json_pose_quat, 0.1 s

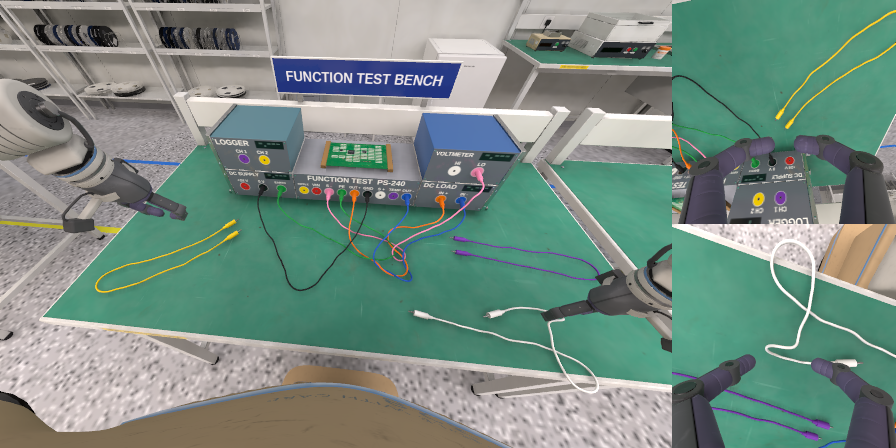R 299 -442 911, 10 2 -100, -26 97 0, 60, tips 0 -39 139, 0 37 139. L 367 371 1043, 29 -3 -96, 10 99 0, 19, tips 0 18 130, 0 -17 130. Base. Camera 96 7 1382, 64 6 -77, 10 -99 0
{"right": {"position": [0.299, -0.442, 0.911], "rotation": [0.049, -0.130, 0.990, 0.006], "gripper": 0.060, "thumb": [0.000, -0.039, 0.139], "index": [0.000, 0.037, 0.139]}, "left": {"position": [0.367, 0.371, 1.043], "rotation": [0.147, 0.050, 0.988, -0.008], "gripper": 0.019, "thumb": [0.000, 0.018, 0.130], "index": [0.000, -0.017, 0.130]}, "base": [0.000, 0.000, 0.000]}

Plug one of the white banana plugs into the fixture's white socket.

{"right": {"position": [0.299, -0.433, 0.926], "rotation": [0.049, -0.135, 0.990, 0.011], "gripper": 0.039, "thumb": [0.000, -0.028, 0.130], "index": [0.000, 0.027, 0.130]}, "left": {"index": [0.000, -0.017, 0.131]}}
